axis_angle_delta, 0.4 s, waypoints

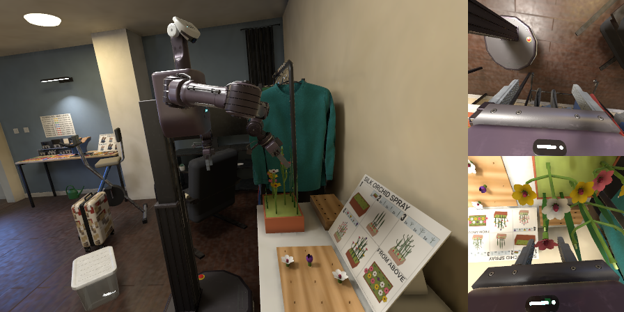R 467 -107 325, 58 2 -82, -3 100 0, 47. L 46 365 209, 0 0 -100, 0 100 0, 110. Base. Camera 310 -1070 614, -7 97 -24, 99 4 -10

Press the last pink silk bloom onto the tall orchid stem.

right position: 0.0 0.0 -0.5; gripper: 3.7
left position: 0.0 0.0 0.0; rotation: 0.67 -0.74 0.00 0.1
base: 0.0 0.0 0.0
